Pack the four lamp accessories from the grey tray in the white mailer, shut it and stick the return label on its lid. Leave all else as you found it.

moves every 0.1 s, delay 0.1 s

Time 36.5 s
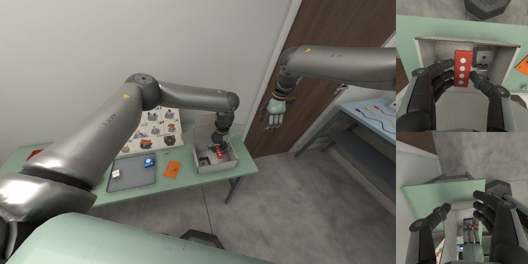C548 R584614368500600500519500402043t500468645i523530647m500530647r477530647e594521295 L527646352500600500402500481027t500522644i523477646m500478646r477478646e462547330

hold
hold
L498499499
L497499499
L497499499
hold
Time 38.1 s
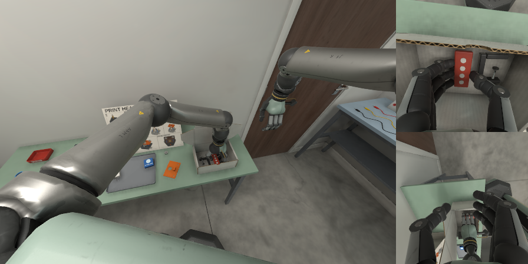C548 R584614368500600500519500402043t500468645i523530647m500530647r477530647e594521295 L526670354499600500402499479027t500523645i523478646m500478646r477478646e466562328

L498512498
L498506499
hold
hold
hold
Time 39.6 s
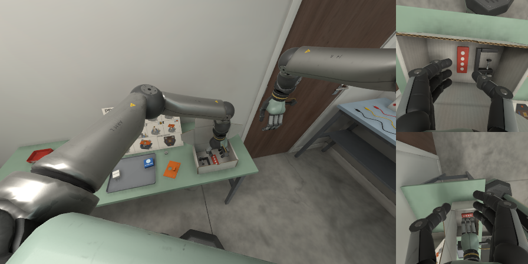C548 R584614368500600500519500402043t500468645i523530647m500530647r477530647e594521295 L526655354500600500402500479042t500531645i523471647m500471647r477471647e463555330

L465469490499514500500t500509500i500491500m500491500r500490500
L445485485500522500500t500506500
L435495483500525500500
L434498484500526500500e442486495
L434499486500527501500i500499500m500499500
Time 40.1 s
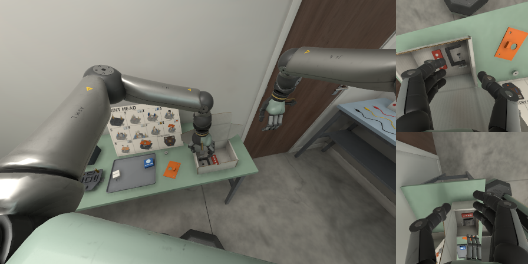C548 R584615368500600500519500402043t500468645i523530647m500530647r477530647e594521295 L501644347500600500401500514063t500541645i523461647m500461647r477460647e439543332

L435500489500527501500
L433502492499527501500
L433504495500526501500
L434507498500526501500e450498476
L434509501500527501500e452504473
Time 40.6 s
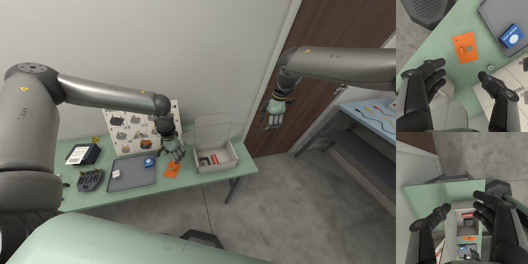C548 R584614368500600500519500402043t500468645i523530647m500530647r477530647e594521295 L468645343500600500417500556063t500541645i523460647m500460647r477460647e406538323

L434512503500527501500e454514471
L436514505500526501500e459523470
L441514506500525501500
L450513506500522501500
L464509505500516501500e486511486
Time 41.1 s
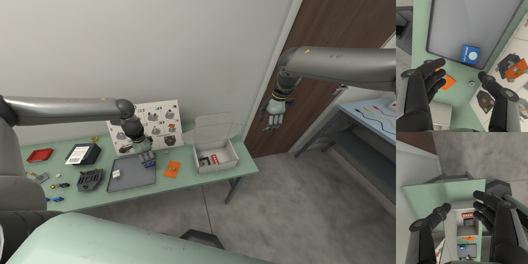C548 R585614369500600500519500402043t500468645i523530647m500530647r477530647e595521295 L431653346500600500458500591064t500541645i523460647m500460647r477460647e382545306

L477506502500510501500
L489503501500505501500
L497500500
hold
L501499499501500500500
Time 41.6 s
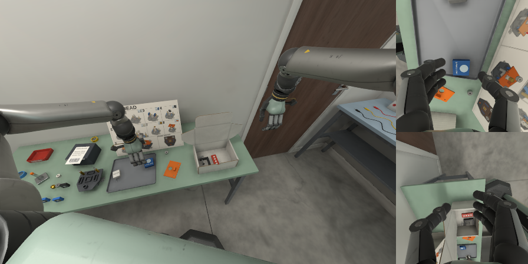C548 R585614369500600500519500402043t500468645i523530647m500530647r477530647e595521295 L422656347500600499470501595064t500541645i523460647m500460647r477460647e377548301

hold
L500499498
L501500498r500501500
L505509499500499500500
L508519501500498500500
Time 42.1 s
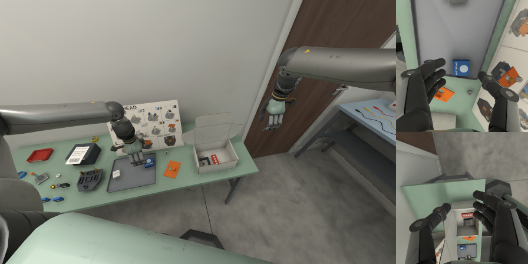C548 R584614369500600500519500402043t500468645i523530647m500530647r477530647e595521295 L422656347500600500470500595064t500541645i523460647m500460647r477460647e376549301

L509526501500497500500
L509527501500497500500
L506522500
L503516499
L501513498
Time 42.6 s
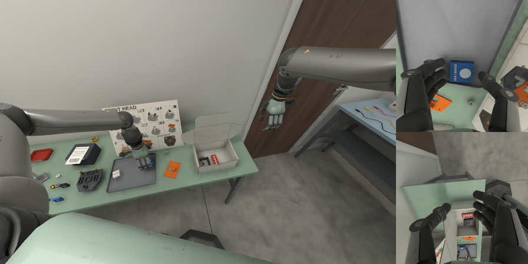C548 R584614368500600500519500402043t500468645i523530647m500530647r477530647e594521295 L425670348500600500466500594064t500541645i523460647m500460647r477460647e381554306

L501512499
L501507499
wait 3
Lt500498500i500502500m500502500r500502500
Lt500495500i500505500m500505500r500505500
Lt500491500i500509500m500509500r500509500
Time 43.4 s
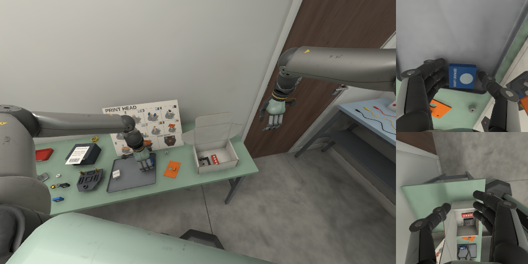C548 R584614369500600500519500402043t500468645i523530647m500530647r477530647e594521295 L426674348500600500466500594063t500541645i523460647m500460647r477461647e383556308

Lt500489500i500511500m500511500r500511500
Lt500498500i500501500m500501500r500501500
Lt500495499i500501500m500502500r500502500
Lt500492498i500502499m500503499r500503499
Lt500491498i500504499m500505499
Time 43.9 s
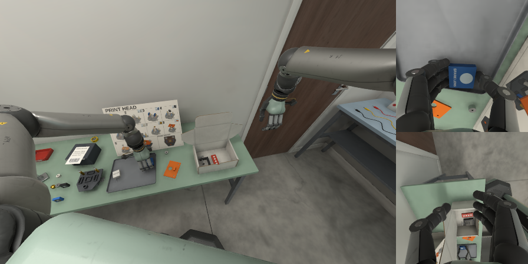C548 R584614369500600500519500402043t500468645i523530647m500530647r477530647e594521295 L426674348500600500466500594050t500535645i523468647m500467647r477467647e383556308

Lt500491498i500505499m500507499r500506499
hold
hold
hold
Li500503500
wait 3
L500497499
L500487499
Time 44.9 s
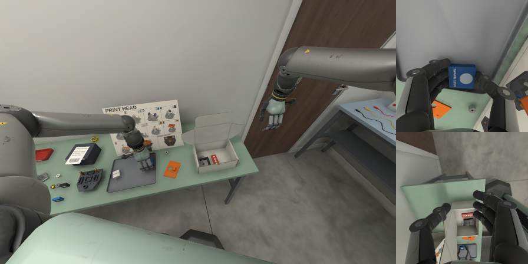C548 R584614369500600500519500402043t500468645i523530647m500530647r477530647e594521295 L426674348500600500466500594047t500533645i523470646m500468646r477468646e383556308

L501474499
L504462498e495483496
L510456496e497481497
L526460491e507484506
L544470486500501500500
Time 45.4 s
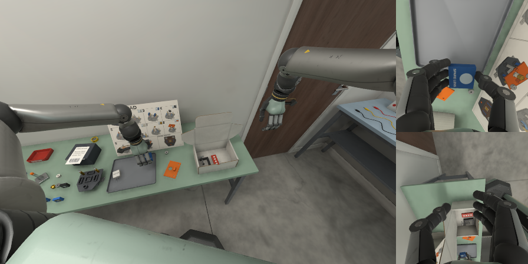C548 R585614368500600500519500402043t500468645i523530647m500530647r477530647e595521295 L429657347500600500466500594047t500533645i523470646m500468647r477468646e380550305

L557479484500502500500
L563486482499502500500
L565489484499502500500e544494533
L567490488500503500500e550493533
L567491493e557495531
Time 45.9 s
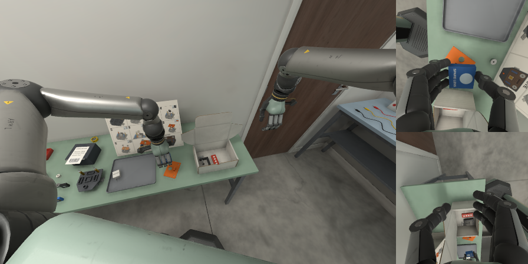C548 R584614369500600500519500402043t500468645i523530647m500530647r477530647e594521295 L457648340500600500469500595047t500533645i523470646m500468647r477468646e395545317

L568494497500502499500
L567496502500502499500
L565498506500502500500
L565499511500502500500e569493511
L564500516500502499500e568491505
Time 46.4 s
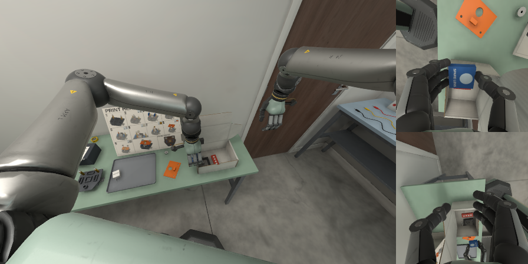C548 R584614368500600500519500402043t500468645i523530647m500530647r477530647e594521295 L497646340499600500473500596047t500533645i523470646m500468647r477468646e427545330

L562500522500503499500e565500500
L559501524e565507495
L554502524500502499500
L545502522
L533501517501501500500
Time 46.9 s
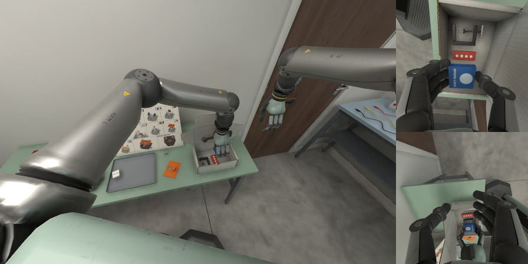C548 R584614368500600500519500402043t500468645i523530647m500530647r477530647e594521295 L529647353500600499477501597047t500533645i523470646m500468647r477468646e463544329

L520500510501501500500
L509500505
L501499502
hold
hold
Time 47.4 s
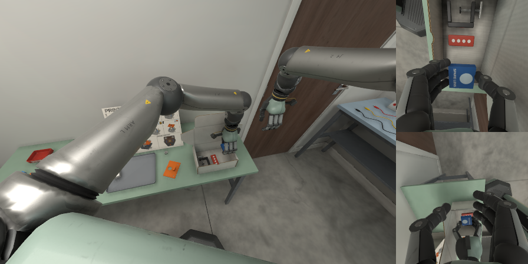C548 R584614368500600500519500402043t500468645i523530647m500530647r477530647e594521295 L538647358499600500479500598047t500533645i523470646m500468647r477468646e477547325

L499499499
hold
L500501498
L503509498500501500500
L507518499500502500500
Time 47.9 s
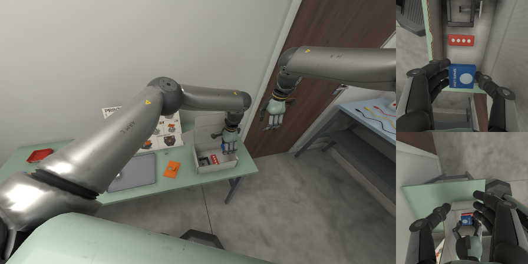C548 R584614368500600500519500402043t500468645i523530647m500530647r477530647e594521295 L539648358499600500479500598047t500533645i523470646m500468647r477468646e477548325

L505527499
L502533499
L499535499
L498532498
L497526498
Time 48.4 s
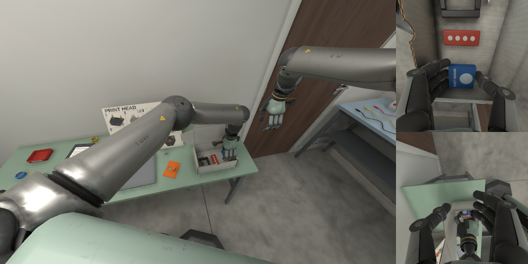C548 R584614368500600500519500402043t500468645i523530647m500530647r477530647e594521295 L541665358499600499480500598047t500533645i523470646m500468647r477468646e484559321

L498519498
L498515499
L499511498
L498506498
hold
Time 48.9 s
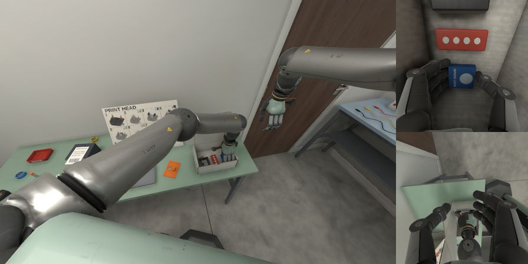C548 R584614368500600500519500402043t500468645i523530647m500530647r477530647e594521295 L541674358499600500480500598047t500533645i523470646m500468646r477469646e487567318

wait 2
L498500499t500496500i500502500m500503500r500502500
L498499499t500501500i500501500m500501500r500501500
Li500499500m500499500r500499500
L497497498
L498487498t500501500i500498500m500498500r500498500
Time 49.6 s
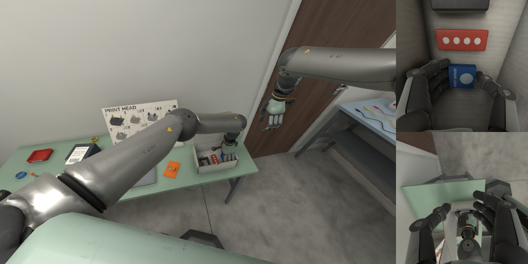C548 R584614368500600500519500402043t500468645i523530647m500530647r477530647e594521295 L541674358500600500480500598050t500535645i523469647m500467647r477468646e487567318

L498475499i500498500
L498462499t500505500i500495500m500495500r500495500
L498453499t500506500i500493500m500495500r500494500
L496451498500498500500t500505500
L492455497500494500500e487470507
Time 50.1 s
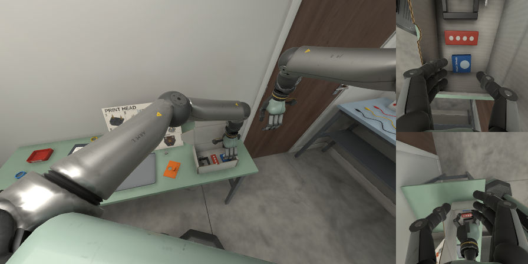C548 R584614368500600500519500402043t500468645i523530647m500530647r477530647e594521295 L541656358500600500480500598059t500539645i523463647m500462647r477463646e482556322

L482467495500485500500
L472481494499475500500
L465490493499470500500e463494512
L462494492500469500500e462492510
L458496490500469500500e459489508
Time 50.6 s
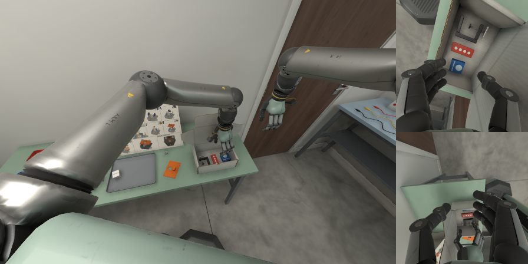C548 R584614368500600500519500402043t500468645i523530647m500530647r477530647e594521295 L528643355500600500443500582061t500540645i523461647m500461647r477461646e466545329

L453497489500468500500e455491506
L445499487500471500500
L439500487500475500500
L437501487499479500500
L436502486499480500500
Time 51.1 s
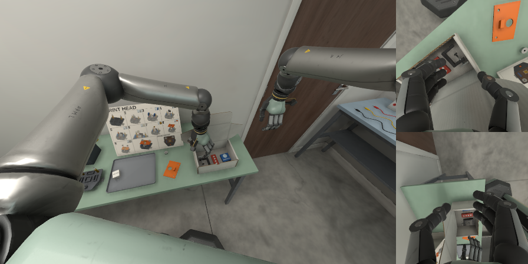C548 R584614368500600500519500402043t500468645i523530647m500530647r477530647e594521295 L499643349500600500409500542061t500540645i523461647m500461647r477461646e437542332

L437502486500481500500e441500486
L438502486500482500500
L438501486500481501500
L437501486500481501500
L437501486500481500500
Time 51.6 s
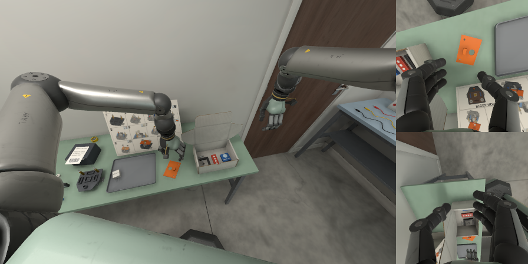C548 R584614368500600500519500402043t500468645i523530647m500530647r477530647e594521295 L465644342500600500400500506061t500540645i523461647m500461647r477461646e404544322

L437502486500481500500e451504463
L437502486500481501500e455504460
L437501486499481501500e457507456
L437502485499482501500e461509453
L438503486500484501500e466509452
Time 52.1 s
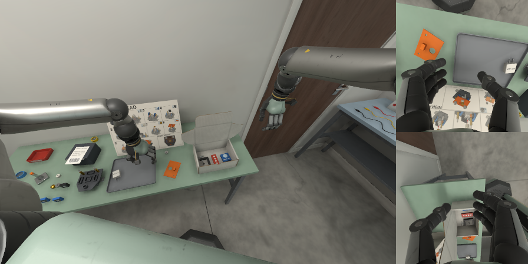C548 R584614369500600500519500402043t500468645i523530647m500530647r477530647e595521295 L430645335500600500405500470061t500540645i523461647m500461647r477461646e376547300

L439508486500487501500
L441512486500491500500
L446515487500495501500
L456515489
L468512491
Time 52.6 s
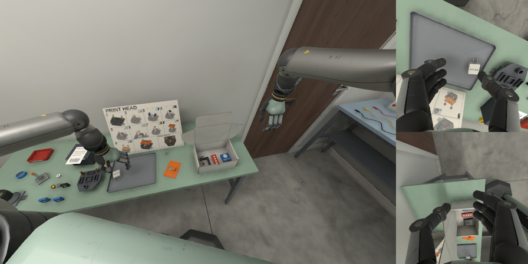C548 R585614369500600500519500402043t500468645i523530647m500530647r477530647e595522296 L399652328500600500412500453061t500540645i523461647m500461647r477461646e361553274

L480507495
L490503497
hold
L501499499
hold
hold
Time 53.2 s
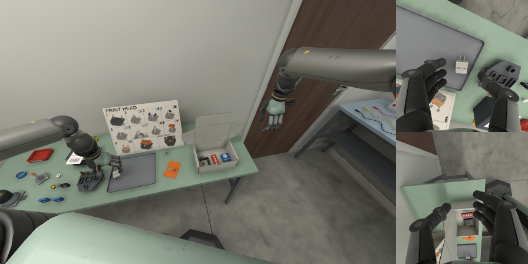C548 R585615369500600500519500402043t500468645i523530647m500530647r477530647e595522295 L390656327500600500412500453061t500540645i523461647m500461647r477461646e359555267

hold
hold
L503499499
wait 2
L501498499
hold
L500499499t500499500i500501500m500501500r500501500
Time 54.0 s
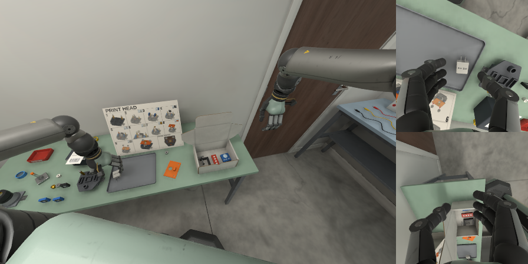C548 R585614369500600500519500402043t500468645i523530647m500530647r477530647e595522295 L391656327500600500412499453061t500540645i523461647m500461647r477461646e359554268

L499506501t500495500i500505500m500505500r500505500
L498514504
L497520507t500495500i500505500m500505500r500505500
L497522507i500501500m500501500r500501500
L497519505t500499500i500501500m500501500r500501500
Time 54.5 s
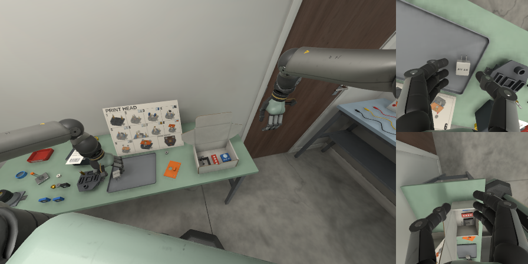C548 R585614369500600500519500402043t500468645i523530647m500530647r477530647e595522296 L390661329500600500412499453053t500536645i523466647m500466647r477466646e360555271

L499514502t500498500i500501500m500501500r500501500
L500511500t500495499i500503500m500503500r500503500
L501509500t500499500i500501500m500501500r500501500
L503506500
L507501502
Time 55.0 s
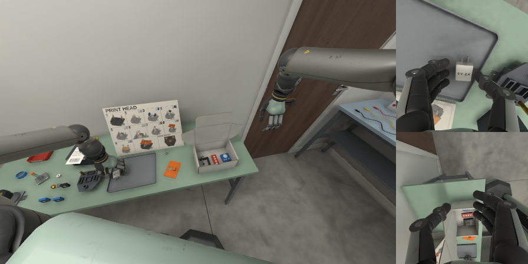C548 R585614369500600500519500402043t500468645i523530647m500530647r477530647e595522295 L389670331499600500412499453048t500533645i523468647m500468647r477468647e362556276

L509499503
L508499503500501500500
L503500500
L498501497
L498503497
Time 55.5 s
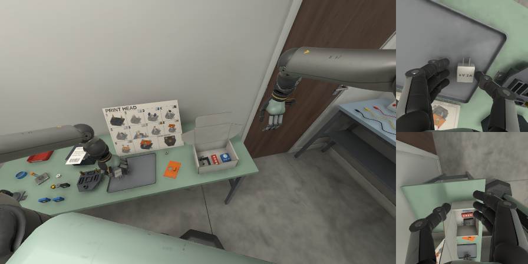C548 R585615369500600500519500402043t500468645i523530647m500530647r477530647e595522295 L392671332499600499411499454048t500534645i523467647m500468647r477467647e363556279

L499504498
L501505499
L501506499
hold
hold
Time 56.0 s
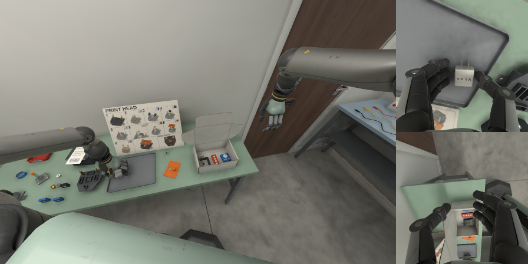C548 R585614369500600500519500402043t500468645i523530647m500530647r477530647e595522295 L391674332500600499411499454049t500534645i523467647m500468647r477467647e364556280

hold
Lt500497500i500503500m500503500r500503500
Lt500493500i500507500m500507500r500506500
L501499499t500490500i500510500m500510500r500510500
Lt500489500i500511500m500511500r500511500
Lt500497500i500501500m500501500r500501500
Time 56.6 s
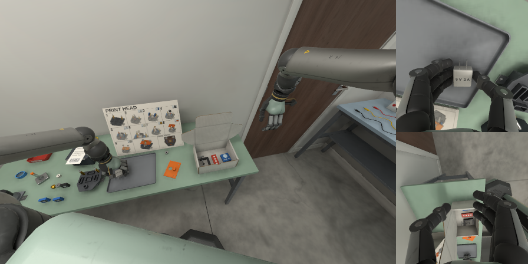C548 R585614369500600500519500402043t500468645i523530647m500530647r477530647e595521295 L391674332500600500411499454035t500527645i523475647m500475647r477475647e364557280

Lt500494498i500501499m500503499r500501499
Lt500489496i500502498m500505498r500503498
Lt500488496i500504499m500507498r500506499
Lt500488496i500505499m500510497r500507498
hold
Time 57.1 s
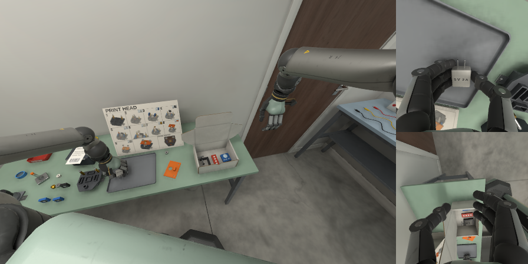C548 R585614369500600500519500402043t500468645i523530647m500530647r477530647e595522295 L391674332500600500411499454031t500524644i523480645m500475647r477476646e364557280

hold
hold
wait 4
L500494499
L500483499
L502470499
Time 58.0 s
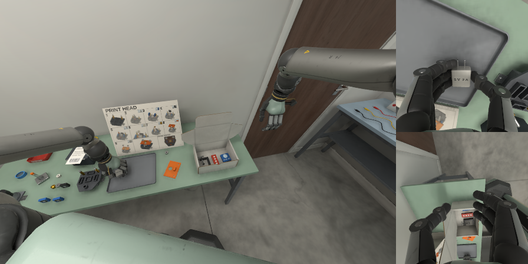C548 R585614369500600500519500402043t500468645i523530647m500530647r477530647e595521295 L391673332500600499411499454031t500524644i523482645m500475647r477476646e364556279

L505460499500501500500
L514459499500504500500
L531465500500510500500
L547475501500516500500
L558484503500520500500
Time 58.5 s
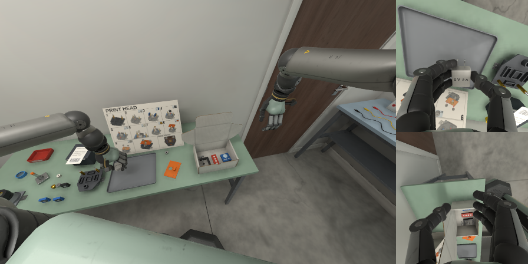C548 R585614369500600500519500402043t500468645i523530647m500530647r477530647e595522296 L398655332500600500408500461031t500524644i523482645m500475647r477476646e362554276

L564489503499522500500e521493545
L565490502499522500500e527492548
L565491503500522500500e531492549
L564492503500522500500e538494549
L565492505500522499500e545493548
